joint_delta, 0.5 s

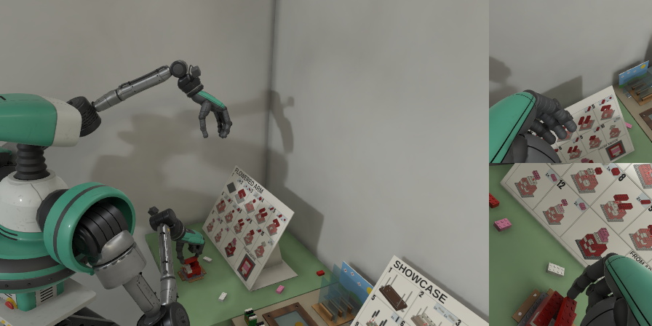R joints 13 28 -31 127 -1 -94 56, 433 -150 68, 1 3 -100, 95 -32 0, 28, tips 15 17 124, 15 74 125, 7 45 63, -10 42 56, -22 41 51. L joints 125 -11 -81 35 111 -79 26, 509 -197 499, -27 -22 -94, -82 57 11, 45, tips 15 -17 124, 21 -77 125, 4 -77 125, -13 -77 122, -28 -80 109. Torso joints 267. Base. Camera -427 -862 878, 79 47 -38, 52 -85 3

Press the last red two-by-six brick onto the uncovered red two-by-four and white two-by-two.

R490482507486448455561485t501512498i501489498m500500500r500500500l501499501 L500501500501500501500501t500500500i500500500m500500500l500500500 B500500500
